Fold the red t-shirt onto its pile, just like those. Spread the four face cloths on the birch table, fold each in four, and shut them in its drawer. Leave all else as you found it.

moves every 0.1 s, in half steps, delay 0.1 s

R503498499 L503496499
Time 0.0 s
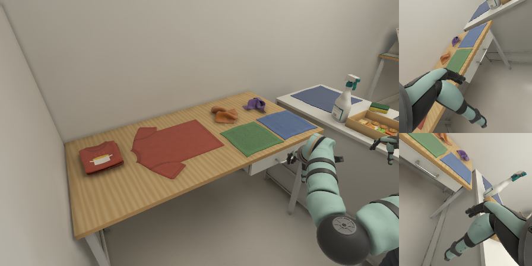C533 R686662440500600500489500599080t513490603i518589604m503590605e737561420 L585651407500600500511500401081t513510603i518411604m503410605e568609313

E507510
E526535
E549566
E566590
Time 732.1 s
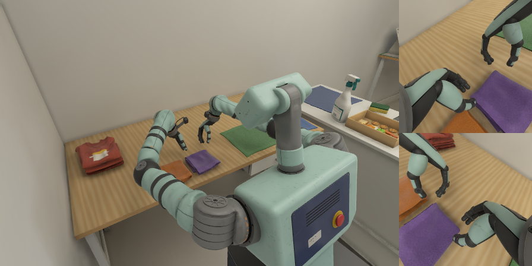C533 R501666482501584446436542565034t513516604i518563605m503564605e583643467 L476666468546584472523458412027t513479604i518440605m503438605e454631386

R520478506513502502500 L492478490508496510500
R520478506516502501500 L493480488509494511500
R522480507519502501500e515504503 L494482487510492514500
R523482506521502502500 L494484487511492517500
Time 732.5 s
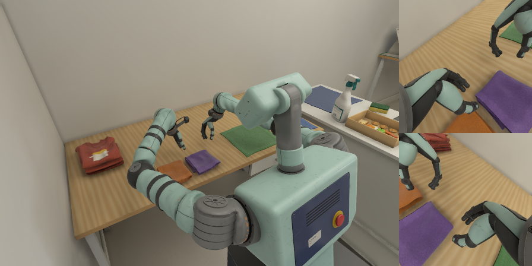C533 R505662484499590456437534570035t513515604i518563605m503563605e587641468 L474662466539589479529466411035t513485604i518437605m503437605e450629383

R524486507523502501500 L496484485512490522500
R526488508524504499500 L498486484512490525500
R527488506527506499500 L501488484512488525500
R526490505530506498500 L501490484512486525500e494500491
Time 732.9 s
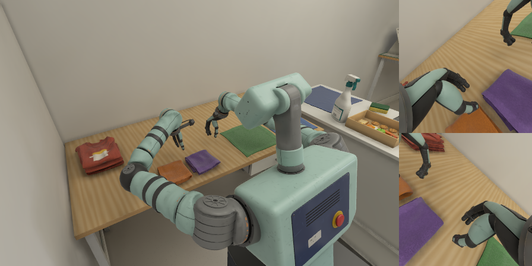C533 R510660487498596473438520576035t513515604i518564605m503563605e593642469 L472660464524596490541481411035t513485604i518437605m503437605e446627378

R523492506528506497500 L502494482509486526500
R521494504526506498500 L504494483508486524500
R519496503524506497500 L503494485507488522500
R517496504521506497500 L503496488507490519500
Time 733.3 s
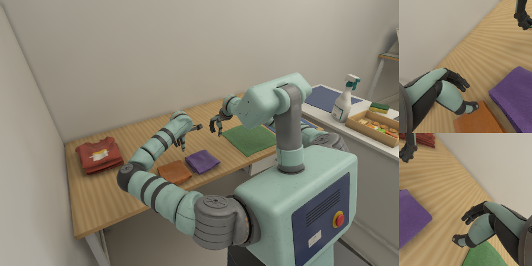C533 R515659489498600495442503582035t513515604i518564605m503563605e599642470 L472659461506600500553496415035t513485604i518437605m503437605e444625376

R511496502 L503498492504494512500
R504496498503502499500 L502498497499498504500
hold
hold
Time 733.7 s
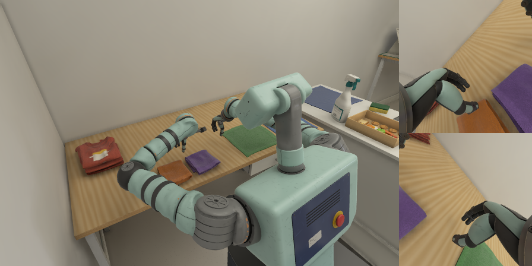C533 R517659490499600502445498583035t513515604i518564605m503563605e601642470 L472659460499600501556502417035t513485604i518437605m503437605e445624377

hold
B500494499
B499482497
R506498502 B499470495
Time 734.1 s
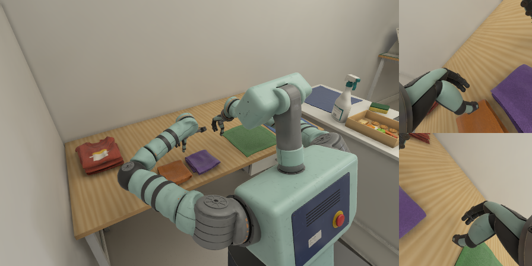C533 R518659490500600502445498583035t513515604i518564605m503563605e602642470 L473659460499600502556502417035t513485604i518437605m503437605e446624378

B499459493
B499450491
B498443490
B498440490
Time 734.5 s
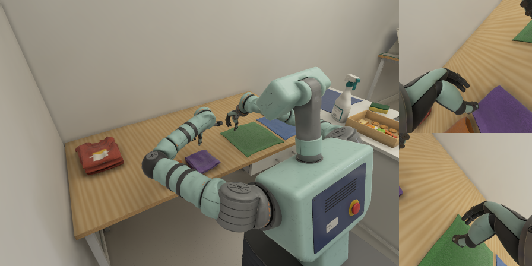C533 R539659503499600502447498585035t513515604i518564605m503563605e619642479 L493659474499600501554502416035t513485604i518437605m503437605e461624390

B498439489
B498439489
B498443490
B498449491
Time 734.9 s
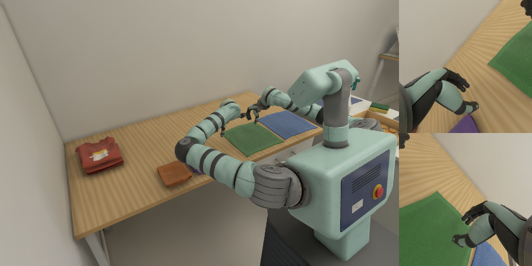C533 R568659518499600502450498586035t513515604i518564605m503563605e647642491 L521659490499600501551502414035t513485604i518437605m503437605e486624407

B498458493
B499469495
B499480496
hold
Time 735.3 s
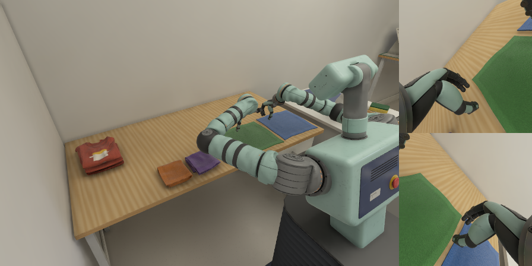C533 R586659527499600502451498587035t513515604i518564605m503563605e666642499 L539659500499600501549502413035t513485604i518437605m503437605e503624419

hold
hold
hold
hold
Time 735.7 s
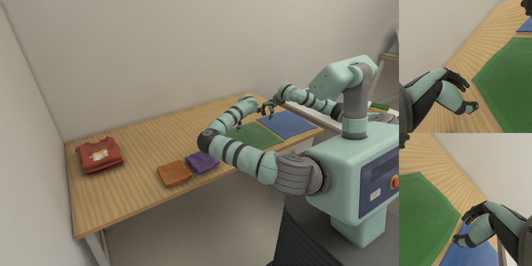C533 R586659527500600502451498587035t513515604i518564605m503563605e668642500 L539659500499600501549502413035t513485604i518437605m503437605e506624420

hold
hold
hold
R499508497 L499510497
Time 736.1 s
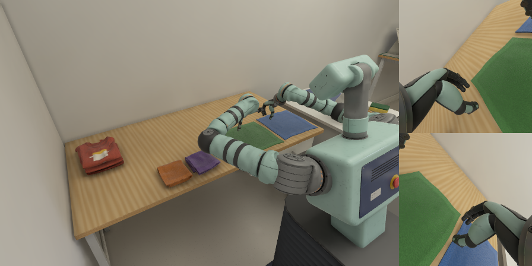C533 R587659527499600502452498587035t513515604i518564605m503563605e669642500 L540659501499600501549502413035t513485604i518437605m503437605e506624420

R501522498 L501522498
R503532499 L503532499
R503538499 L503538499
R503540499 L503542499
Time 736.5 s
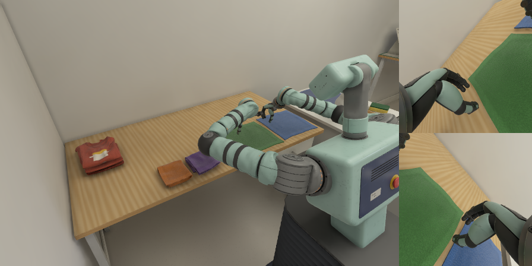C533 R587665527499600502451498587035t513515604i518564605m503563605e669645499 L540665501499600501549502413035t513485604i518437605m503437605e506627420

R503542499 L503542499
R503542499 L503540499
R503538499500498500500 L501540498
R501532498 L501534498
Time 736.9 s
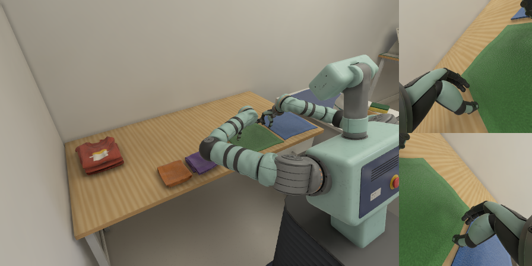C533 R588675527499600502451498587035t513515604i518564605m503563605e671650497 L540675501499600501549502413035t513485604i518437605m503437605e507633420

R501526498 L501526498
R501514498 L503512499
hold
hold
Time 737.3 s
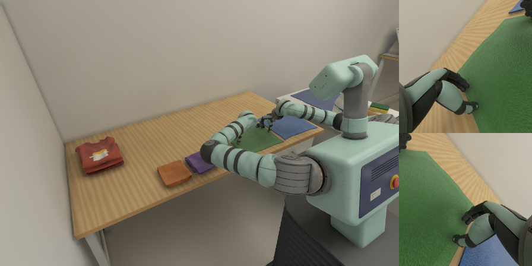C533 R588681528499600502451498587035t513515604i518564605m503563605e672654496 L541680501499600501549502413035t513485604i518437605m503437605e507637420

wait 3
R501498498 L499500497
R501500498 L499502497
R501502498 L501502498
R500502496 L502502497
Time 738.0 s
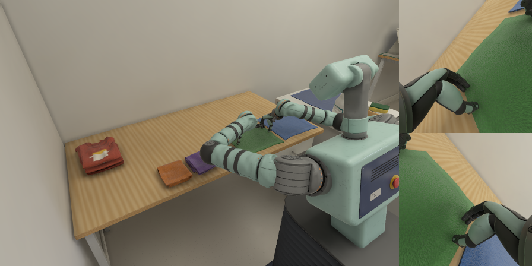C533 R588681528499600502451498587035t513515604i518564605m503563605e672654496 L540681501499600501549502413035t513485604i518437605m503437605e507637419

R500502496 L502502497
R501502498 L501502498
R501502498 L499502497
R501502498 L499502497
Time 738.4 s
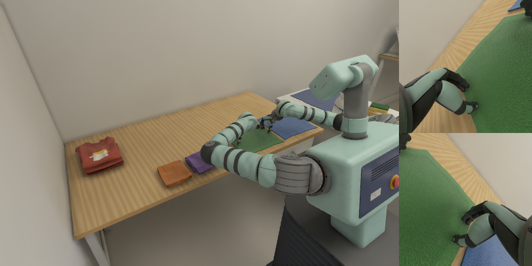C533 R588682527499600502451498587035t513515604i518564605m503563605e672654495 L541682501499600501549502413035t513485604i518437605m503437605e508638419

R501502498 L500504500
R501502498
R500502500
Lt499501501i500499500m501499500
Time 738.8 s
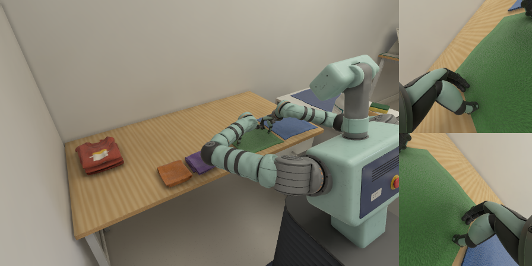C533 R588682527499600502451498587035t513516604i518564605m503563605e672655495 L541682501499600501549502413035t513485604i518437605m503437605e508638419

Rt499499501m500501501
hold
Rt500502500i500497500m500498500 Lt500497500i500502500m500502500
Rt500505500i500495500m500495500 Lt500494500i500505500m500505500
Rm500495500 L499502497
Rt500505500i500495500m500495500 Li500505500m500505500
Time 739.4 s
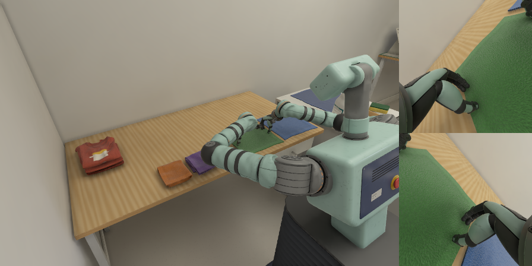C533 R588682527499600502451498587033t513516605i518562605m503562605e672655495 L541682501499600501549501413033t513484605i518438605m504438605e508638420

Rt500505500i500495500m500495500 Lt500494499i500505500m500505500
Rt500505500i500495500m500495500 L500502500t500493499i500505500m500505500
Rt500506500i500495500m500495500 Li500505500m500505500
Rt500506500i500495500m500495500 Lt500495500i500505500m500505500
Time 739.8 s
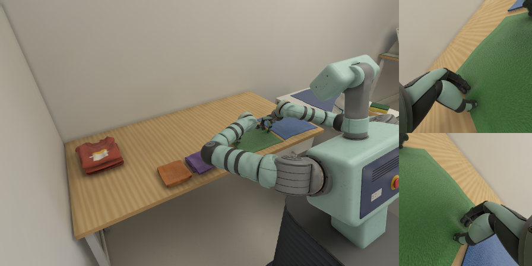C533 R588682527499600502451498587024t513519605i518556605m503556605e672655495 L541682501499600501549501413023t513480605i518444605m504444605e508638420

Rt500506500i500495500m500495500 Lt500496500i500505500m500505500
R501502498t500507500i500494500m500495500 Lt500496500i500506500m500505500
Rt500507499i500494500m500495500 Lt500495500i500506500m500505500
Rt500507499i500494500m500495500 Lt500495500i500506500m500505500
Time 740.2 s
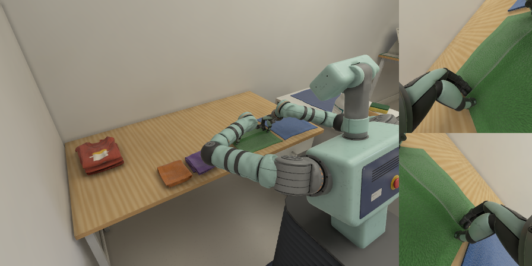C533 R588682527499600502451498587013t513524605i518551606m503550605e672655495 L541682501499600501549502413013t513476605i518449606m504450605e508638420

Rt500507500i500494500m500495500 Lt500495500i500506500m500505500
Rt500505500i500493499m500495500 Lt500494500i500507499m500505500
Rt500506499i500492498m500494499 Lt500494500i500507499m499505500
Rt500502499m500494499 Lt500492499i500507498m499505500
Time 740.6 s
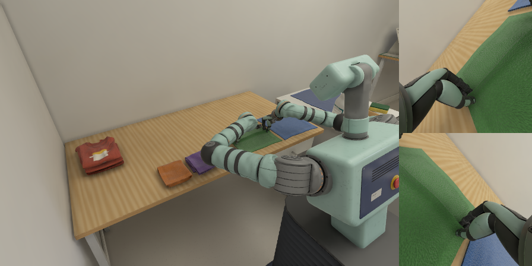C533 R588682527499600502451498587004t513529606i518545606m503546606e672654495 L541682501499600501549502413005t513472605i518455606m504455606e508638420

Ri500497499m500493499 Lt500497499m500506499
Rt500510497i499494498m500497498 Lt500487496i499508497m501504498
Rt502524491i498486494m501494496 Lt502474490i497516493m501508496
Rt504535483i497478489m501491493 L499502497t504463482i496523488m501511493
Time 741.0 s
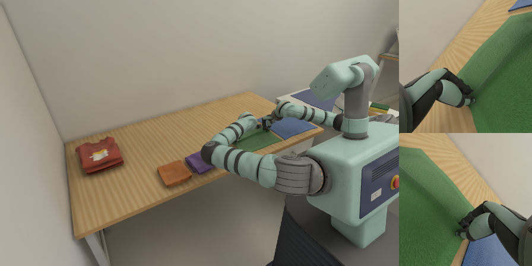C533 R588682527499600502451498587002t513528605i518543606m503542606e672654495 L541682501499600501549502413002t513472606i519457606m504459606e508638420

Rt505538480i497476487m501489493 Lt505461479i496525486m501512492
Rm501488493
hold
Ri497477487 Li496525486
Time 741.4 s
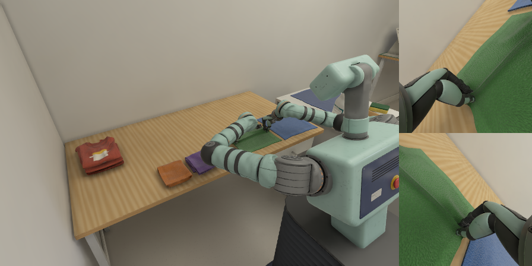C533 R588682527499600502451498587000t513530605i518542605m503542605e672655495 L541682501499600501549502413000t513470605i518458605m503460605e508638419

hold
R500504500t505537480
hold
hold
L500504500
hold
hold
L498502499
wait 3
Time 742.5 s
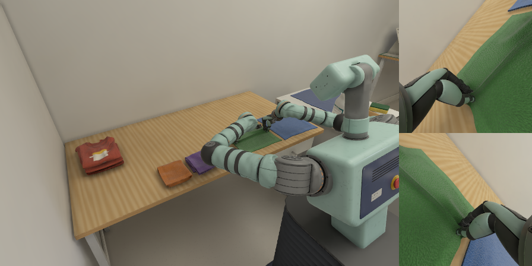C533 R588682527499600502451498587000t513530605i518542605m502542605e672655495 L541682501499600501549502413000t513470605i518458605m503460605e508638419

hold
R502488501 L501488498
R502474501498500499500 L501474498498500499500
R503464499497500498500 L501464498497500496500
R505458496m502489494 L502458497497500498500
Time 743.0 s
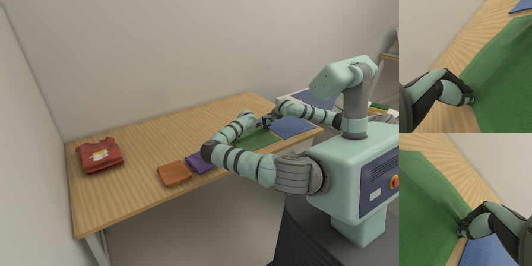C533 R588679528500600500451500587000t513531605i518542605m502541605e672653496 L541679501500600500549500413000t513470605i518458605m503460605e507637420

R504456493497500498500 L503456495497500498500
R503456495 L503458495497498498500
R503458495495500497500 L501456494497498498500
R504454493495502497500 L502456492497500498500
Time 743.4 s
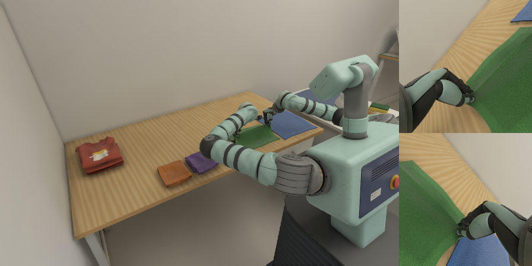C533 R588670527501600498451502587000t514531605i518542605m503541605e671648498 L541670501502600498550497413000t513470605i518458605m503460605e507631421

R506450485495500497500 L504452484495500497500
R508450477495500497500 L509450475495500497500
R510450469495500497500 L513450468495500497500
R513454464495500497500 L513454464495500497500
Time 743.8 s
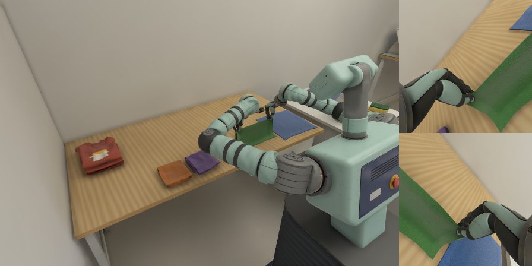C533 R590660523503600494451507587000t514531605i518542605m503541605e670641500 L543660497504600495550493413000t513470605i518458605m503460605e506625421

R513464459496500495500 L513464459493500496500
R515474456494500494500 L514474455493500496500
R516480451493500496500 L516480451493500496500
R515484444491500495500 L517484445491500495500
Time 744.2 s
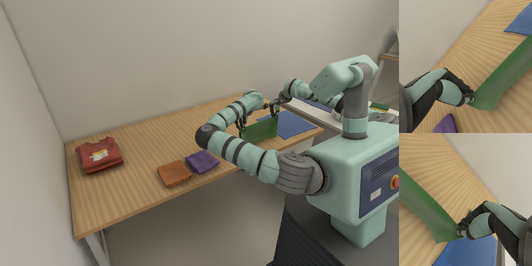C533 R593653514506599490451512587000t514531605i518542606m503541605e672633502 L546653488506599490549488414000t513470605i518458605m503460605e504618418

R518486439491500495500 L518486439491500495500
R522488436491500495500e508478502 L522488436491500495500
R526492437490500494500 L526494437490500494500
R530498439490500494500 L530498439489500496500
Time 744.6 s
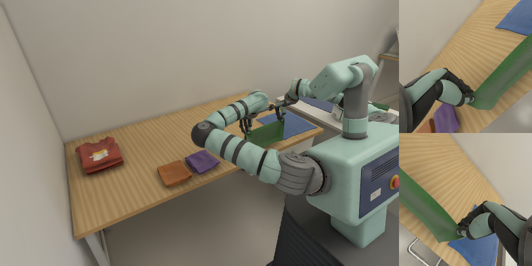C533 R597651501509598484452518586000t514531605i518542606m503541605e674626503 L550651474510598484549482415000t513470605i518458605m503460605e501612413

R534504434488500493500 L535504437487500495500
R537512434486500492500 L539512435488500493500
R531520444488500493500e513504498 L532518442490500494500
R522526457490500497500 L523526458491500495500
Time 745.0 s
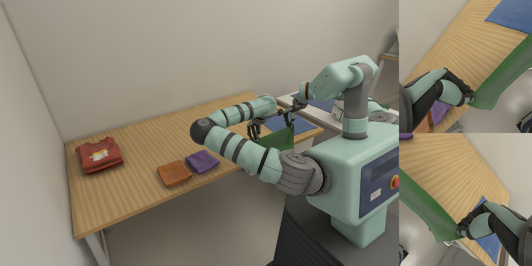C533 R605653487514596477453527584000t514531605i518542606m503541605e678620502 L558653460514596477548473416000t513470605i518458605m503460605e500607411

R512544475 L513544477e497538505
R506558490 L505558491e497556505
R500564500498500499500 L500564500497500498500
R493560508 L496560507
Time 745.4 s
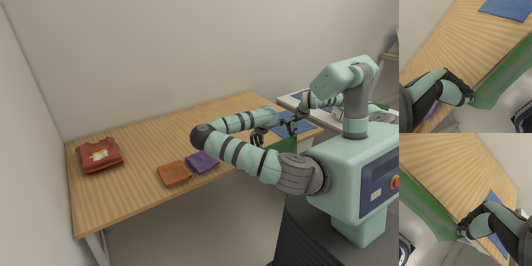C533 R607664483515595473454531583000t514531605i518542606m503541605e680627501 L560664456515595473547469417000t513470605i518458605m503460605e499614412

R484550525497500498500 L485552526497500498500
R476538544495500497500e485552494 L475538545497502498500
R477526546497502498500e482542495 L470524554498504499500
R479514541497504501500 L471512557501508503500
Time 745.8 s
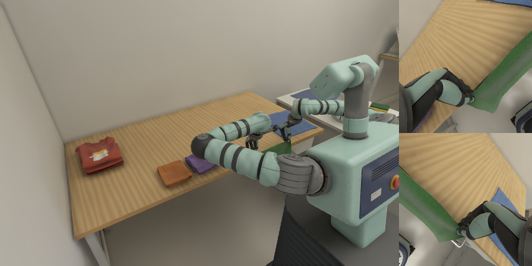C533 R603675490517594470454535582000t514531605i518542606m503541605e679638500 L556675464516594470546466418000t513470605i518458605m503460605e500624412

R482506536498508503500 L472506558503514506500
R486504533499512506500 L474504559504518509500
R487502532499512506500 L474502559506520510500
R488502530497512505500 L476502560504520509500
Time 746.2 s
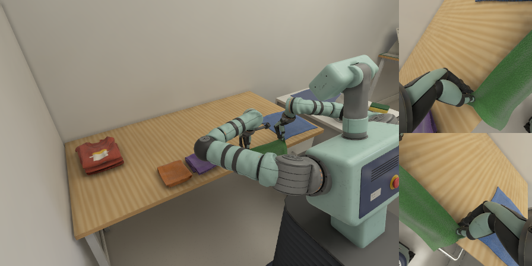C533 R599677498512594467459535584000t514531605i518542606m503541605e677642499 L550677477509595469538468413000t513469605i518458605m503460605e502629415

R490502526498512503500 L479500559505520507500
R492502523498512503500 L480498560505520507500
R493500521500512504500 L483498559505520507500
R496500520500514504500 L486498558506522506500
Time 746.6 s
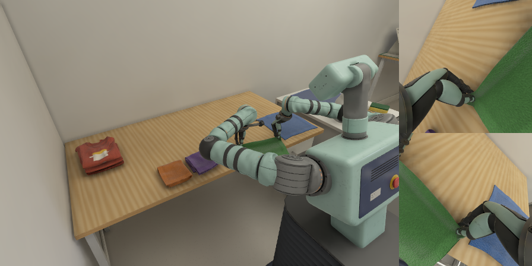C533 R597678504506593464466536587000t514531605i518542606m503541605e676643499 L545678491499596471526472408000t513469605i518458605m503460605e507632420

R497498519498514503500e493512496 L490498556506522506500
R496498516498512503500 L490498554506522506500
R497500514500512504500 L492498551506522506500
R499500511501514503500 L496498548506522506500
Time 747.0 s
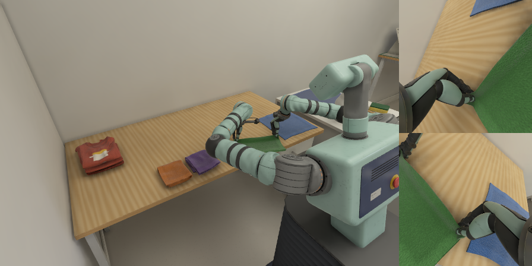C533 R595679509500593462474537589000t514531605i518542606m503541605e675645499 L542679503491596474511475404000t513469605i518458605m503460605e513634426

R498500508499512502500 L497496546506522506500
R498500508498512503500 L498496545504520505500
R500498509498512503500 L500498541504518505500
R501498507499512502500 L503498540507518504500
